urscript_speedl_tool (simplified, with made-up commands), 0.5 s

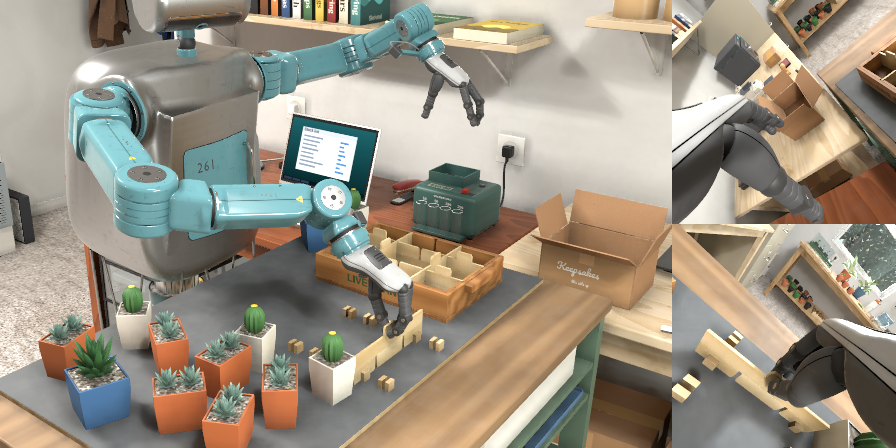R 92 627 1129, 6 100 -5, 79 -8 -61, 0, tips 15 38 124, 21 53 125, 5 54 125. L 254 432 1723, 0 100 0, -85 0 52, 96, tips 15 12 123, 21 -106 124, 4 -106 125. Base. Camera 695, 0 37 93, 100 -1 0

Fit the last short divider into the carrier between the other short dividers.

right: speedl(in_tool([0.024, -0.003, -0.096, 0.00, 0.00, 0.00]), a=5)
right: rq_move(254)
right: set_thumb([0.000, 0.000, 0.000])
right: set_index([0.001, -0.002, 0.001])
right: set_middle([0.000, 0.000, 0.000])
left: speedl(in_tool([0.000, 0.000, 0.000, 0.00, 0.00, 0.00]), a=5)
left: rq_move(0)
left: set_thumb([0.000, 0.000, 0.000])
left: set_index([0.000, 0.000, 0.000])
left: set_middle([0.000, 0.000, 0.000])
set_base([0.000, 0.000, 0.000])
